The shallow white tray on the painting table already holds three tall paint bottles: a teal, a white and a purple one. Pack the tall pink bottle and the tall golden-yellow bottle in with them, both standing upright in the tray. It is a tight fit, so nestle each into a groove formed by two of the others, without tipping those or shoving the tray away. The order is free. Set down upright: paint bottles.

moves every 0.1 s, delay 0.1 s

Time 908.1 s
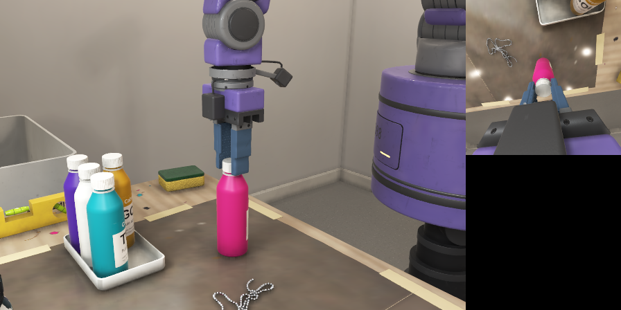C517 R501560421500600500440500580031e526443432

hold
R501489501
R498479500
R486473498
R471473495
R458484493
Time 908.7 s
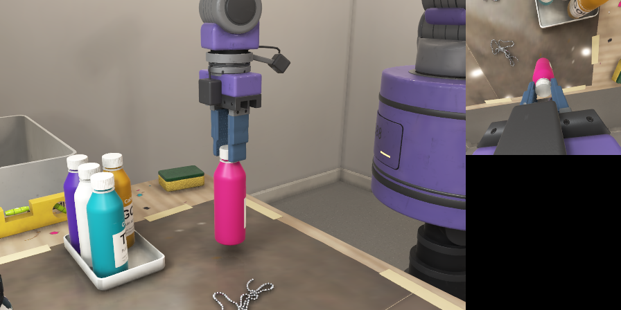C517 R498553420500600500440500580030e527438433

R450494491
R449500491
R454501492
R467500494
R478498496
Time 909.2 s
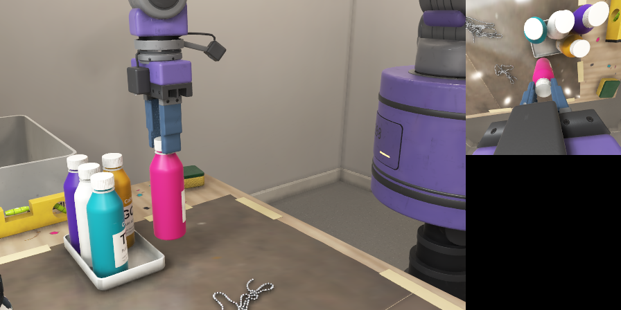C517 R473550415501600500440500580030e513445432

R490499499
R497498500
hold
hold
hold
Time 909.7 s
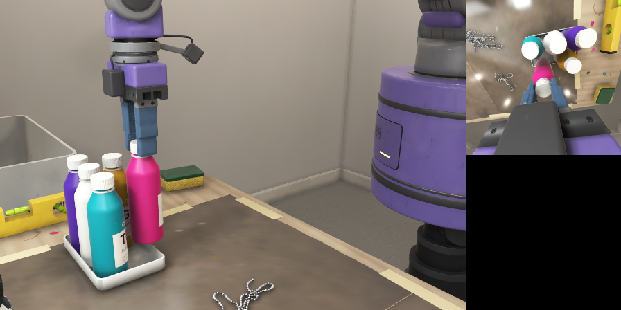C517 R467550414500600500440500580030e510448432

R494501501
R487504501
R486505501
R489504500499500501500
R495506500
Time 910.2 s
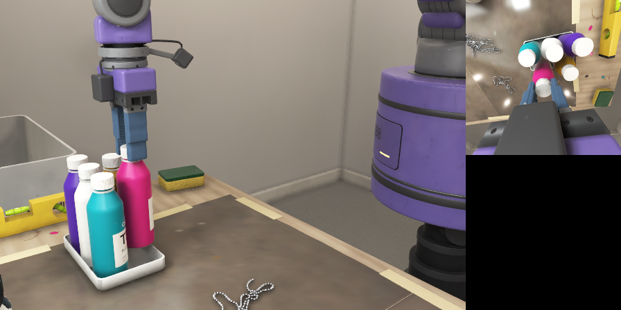C517 R462552413500600500440500580030e506452432

R500509501
R502509501
R502508501
R501506501
R500503501
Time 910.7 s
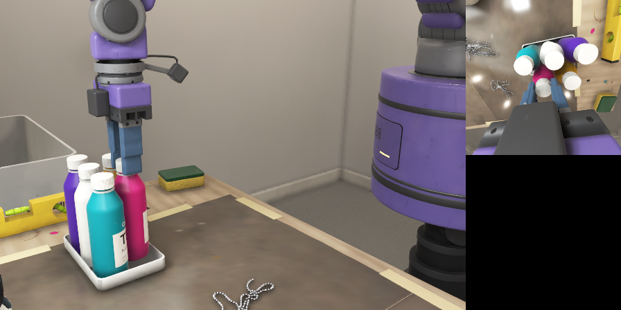C517 R460558413500600499440500580030e505457431

R500500501
hold
hold
R501499501500500500511
hold
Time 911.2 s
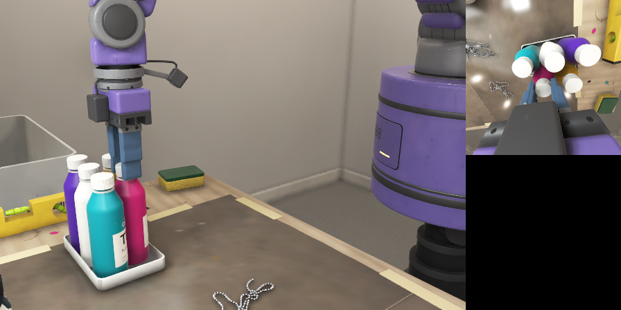C517 R460559413500600499440501580030e504458431

hold
hold
R501494501
R501486501
R502474501500500500540
